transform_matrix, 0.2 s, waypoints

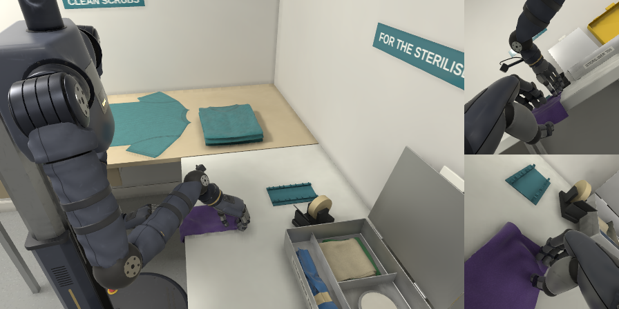R 432 -112 866, 0 0 -100, 99 -12 0, 24, tips 15 27 124, 21 66 125, 4 66 125, -13 67 122, -28 69 109. L 223 -73 860, 80 -20 -56, -55 13 -83, 34, tips 15 -22 124, 21 -71 126, 4 -72 125, -12 -72 122, -28 -74 109. Base. Camera 236 -794 1611, 23 80 -56, 96 -28 -1
right matrix: 0.122 0.993 0.004 0.432 0.992 -0.122 0.005 -0.112 0.005 0.003 -1.000 0.866; gripper: 0.024; thumb: 0.015 0.027 0.124; index: 0.021 0.066 0.125; middle: 0.004 0.066 0.125; ring: -0.013 0.067 0.122; little: -0.028 0.069 0.109
left matrix: -0.240 -0.547 0.802 0.223 -0.971 0.132 -0.200 -0.073 0.003 -0.827 -0.563 0.860; gripper: 0.034; thumb: 0.015 -0.022 0.124; index: 0.021 -0.071 0.126; middle: 0.004 -0.072 0.125; ring: -0.012 -0.072 0.122; little: -0.028 -0.074 0.109
base: 0.000 0.000 0.000

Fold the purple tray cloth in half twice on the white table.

right matrix: 0.122 0.993 0.002 0.434 0.992 -0.122 0.005 -0.112 0.005 0.001 -1.000 0.864; gripper: 0.065; thumb: 0.015 0.004 0.123; index: 0.021 0.088 0.124; middle: 0.005 0.088 0.124; ring: -0.013 0.079 0.122; little: -0.027 0.081 0.109
left matrix: -0.240 -0.547 0.802 0.223 -0.971 0.133 -0.200 -0.073 0.003 -0.827 -0.563 0.860; gripper: 0.033; middle: 0.004 -0.072 0.126; little: -0.027 -0.073 0.109
